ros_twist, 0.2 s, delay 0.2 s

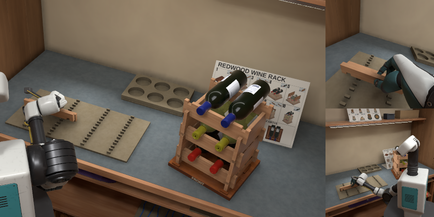R 685 -238 74, 43 21 -88, 74 -64 21, 2, tips 15 35 124, 16 60 125, 7 44 66, -10 40 59, -20 39 55. Base. Camera -849 -80 1262, 72 -33 -61, -34 -93 10

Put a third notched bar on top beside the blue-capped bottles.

twist: {linear: {x: -0.087, y: -0.169, z: 0.134}, angular: {x: 0.01, y: -0.04, z: -0.67}}
gripper: {position: 0.000}
thumb: {thumb_x: 0.000, thumb_y: 0.000, thumb_z: 0.000}
index: {index_x: 0.000, index_y: 0.000, index_z: 0.000}
middle: {middle_x: 0.000, middle_y: 0.000, middle_z: 0.000}
ring: {ring_x: 0.000, ring_y: 0.000, ring_z: 0.000}
little: {little_x: 0.000, little_y: 0.000, little_z: 0.000}
cmd_vel: {linear: {x: 0.000, y: 0.000}, angular: {z: 0.00}}
